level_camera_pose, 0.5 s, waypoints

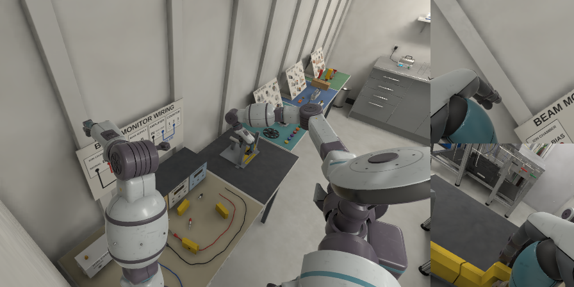R 283 998 1155, 2 100 1, 80 0 -60, 19, tips 22 38 153, 29 77 154, 6 77 154. L -292 503 542, -39 85 36, 62 53 -57, 119, tips 21 14 152, 30 -130 154, 6 -130 154. Base. Camera 1113, 5 64 77, 100 -9 0
R571750539502600501580500440019t500500500i500500500m500500500 L427626385461585536562553443119t500500500i500500500m500500500 B500500500

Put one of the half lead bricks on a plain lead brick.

R571750538500600501580500440020t500499500i500501500m500501500 L427626385461585536563553443119
